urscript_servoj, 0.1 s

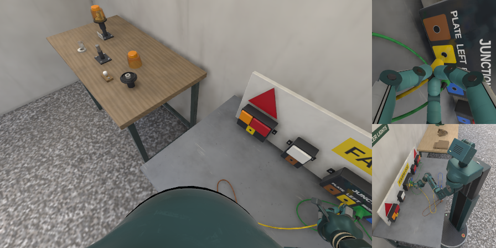R joints 91 22 93 41 -106 5, 222 -516 65, 54 -68 -50, -33 -72 62, 6, tips 0 -12 153, 8 4 152, -11 6 152. Torso joints 635. Base. Camera 103 4 700, 58 3 -81, 5 -100 0
servoj([1.5860, 0.3769, 1.6283, 0.7117, -1.8580, 0.0911])
rq_move(245)
set_thumb([0.000, -0.012, 0.153])
set_index([0.008, 0.004, 0.152])
set_middle([-0.011, 0.006, 0.152])
set_torso([0.635])
set_base([0.000, 0.000, 0.0000])

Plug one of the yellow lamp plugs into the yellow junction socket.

servoj([1.5840, 0.3881, 1.6048, 0.7199, -1.8508, 0.0808])
rq_move(255)
set_thumb([0.000, -0.008, 0.151])
set_index([0.004, 0.003, 0.150])
set_middle([-0.008, 0.005, 0.151])
set_base([0.000, 0.000, 0.0004])
